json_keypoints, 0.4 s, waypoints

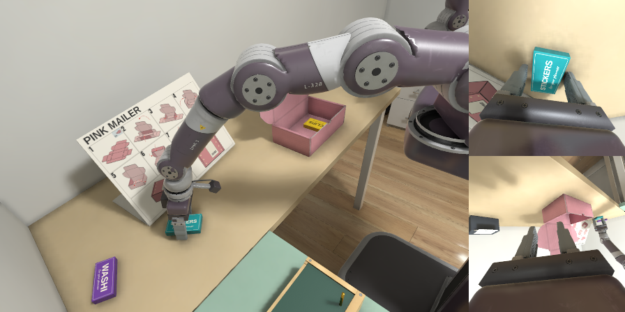R 353 -278 158, 54 57 -62, -72 69 0, 40. L 494 548 17, 12 13 -98, -71 70 0, 74. Base. Camera 12 692 605, 62 -46 -64, -68 -72 -15
{"right": {"points": [288.0, -346.3, 232.9, 374.6, -299.2, 158.2, 331.1, -257.6, 158.1]}, "left": {"points": [479.2, 533.3, 134.8, 460.5, 581.2, 16.7, 527.5, 515.5, 16.7]}, "base": [0.0, 0.0, 0.000]}

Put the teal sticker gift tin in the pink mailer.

{"right": {"points": [287.9, -346.1, 233.0, 374.5, -299.0, 158.3, 331.0, -257.5, 158.2]}, "left": {"points": [479.3, 534.0, 135.7, 462.6, 579.5, 17.5, 525.4, 518.0, 17.6]}}
